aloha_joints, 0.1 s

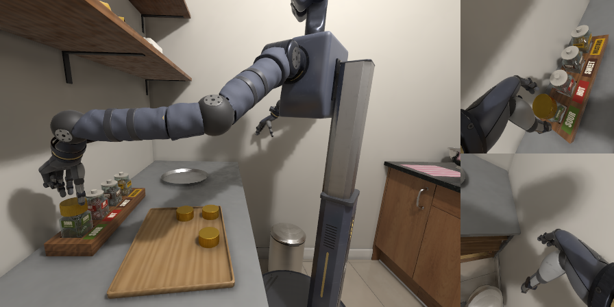R joints 102 85 -129 125 39 -44 63, 442 -359 221, 0 0 -100, 100 0 0, 96, tips 15 -12 123, 21 106 124, 4 106 125, -13 107 122, -28 104 102. L joints -1 58 23 53 78 -58 -46, 409 726 150, 0 0 -100, -100 -9 0, 77, tips 16 0 125, 24 -92 126, 6 -93 125, -10 -41 61, -22 -40 55. Torso joints 882. Base. Camera -250 866 395, 61 -76 -22, -78 -63 2
[-0.015, 1.017, 0.407, 0.926, 1.356, -1.019, -0.799, 0.81, 0.016, 0.000, 0.125, 0.024, -0.092, 0.126, 0.006, -0.093, 0.125, -0.010, -0.041, 0.061, -0.022, -0.040, 0.055, 1.786, 1.491, -2.256, 2.181, 0.684, -0.769, 1.100, 1.00, 0.015, -0.012, 0.123, 0.021, 0.106, 0.124, 0.004, 0.106, 0.125, -0.013, 0.107, 0.122, -0.028, 0.104, 0.102, 0.882, 0.000, 0.000, 0.000]

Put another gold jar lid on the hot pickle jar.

[-0.296, 0.992, 0.605, 1.181, 1.376, -1.052, -0.717, 0.78, 0.015, -0.002, 0.125, 0.024, -0.091, 0.126, 0.006, -0.092, 0.125, -0.010, -0.039, 0.064, -0.022, -0.040, 0.058, 1.787, 1.493, -2.256, 2.183, 0.684, -0.769, 1.099, 1.00, 0.015, -0.012, 0.123, 0.021, 0.106, 0.124, 0.004, 0.106, 0.125, -0.013, 0.107, 0.122, -0.028, 0.104, 0.102, 0.882, 0.000, 0.000, 0.000]
